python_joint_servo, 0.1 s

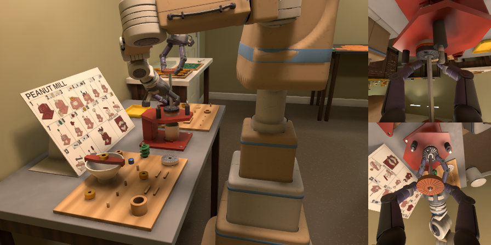R joints 106 10 -91 110 -68 -1 43, 362 5 284, 19 35 -92, -86 50 2, 50, tips 0 -32 145, 0 34 146. L joints 85 25 -108 91 -33 22 -34, 363 18 164, -19 -68 -70, 96 -27 0, 31, tips 0 24 146, 0 -24 147. Torso joints 523. Base. Camera 65 969 478, 23 -90 -37, -97 -24 -2
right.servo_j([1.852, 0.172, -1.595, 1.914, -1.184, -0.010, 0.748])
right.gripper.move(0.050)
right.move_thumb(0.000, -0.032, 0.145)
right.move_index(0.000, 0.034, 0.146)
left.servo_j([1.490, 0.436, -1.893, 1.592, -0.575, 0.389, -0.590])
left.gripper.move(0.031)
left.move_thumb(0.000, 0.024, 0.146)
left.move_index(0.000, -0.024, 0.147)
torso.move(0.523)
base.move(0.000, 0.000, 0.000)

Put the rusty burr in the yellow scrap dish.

right.servo_j([1.865, 0.135, -1.600, 1.893, -1.202, -0.005, 0.760])
right.gripper.move(0.035)
right.move_thumb(0.000, 0.006, 0.129)
right.move_index(0.000, -0.020, 0.118)
left.servo_j([1.491, 0.437, -1.893, 1.594, -0.576, 0.387, -0.588])
